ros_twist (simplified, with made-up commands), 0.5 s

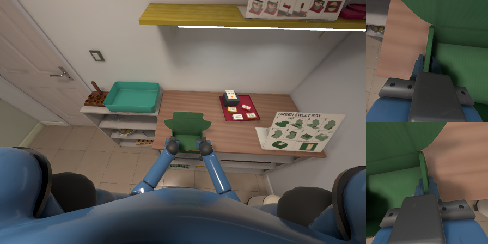R 491 -115 900, 62 0 -78, 1 -100 1, 13. L 490 108 887, 60 13 -79, 0 -99 -16, 20. Base. Camera 98 3 1735, 55 3 -83, 5 -100 0

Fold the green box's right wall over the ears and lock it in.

right_twist: {linear: {x: 0.001, y: -0.002, z: 0.006}, angular: {x: -0.19, y: 0.01, z: -0.02}}
right_gripper: {position: 0.000}
left_twist: {linear: {x: 0.000, y: 0.000, z: 0.000}, angular: {x: 0.00, y: 0.00, z: 0.00}}
left_gripper: {position: 0.019}
cmd_vel: {linear: {x: 0.000, y: 0.000}, angular: {z: 0.000}}
